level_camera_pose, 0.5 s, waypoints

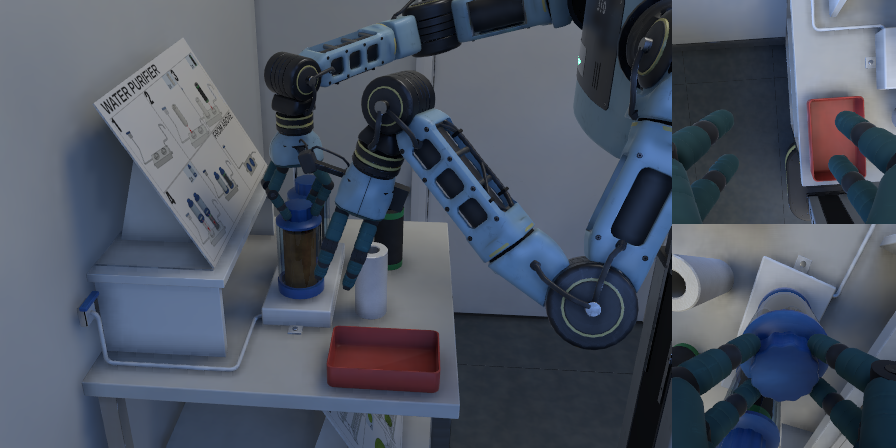R -70 517 1094, 0 100 0, -96 0 -29, 32, tips 20 -24 130, 19 24 131, -19 26 131, -19 -24 131. L 1 458 813, -30 95 5, 18 0 98, 70, tips 19 43 131, 19 -43 131, -19 -43 131, -19 43 131. Base. Camera 1496, -1 45 89, 100 1 0
R482629524500600500404500471032t500500500i500500500m500500500r500500500 L500615453470595505518500598070t500500500i500500500m500500500r500500500 B500500500

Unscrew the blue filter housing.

R483629524500600500410500543046t499492501i500507500m500506499r500492500
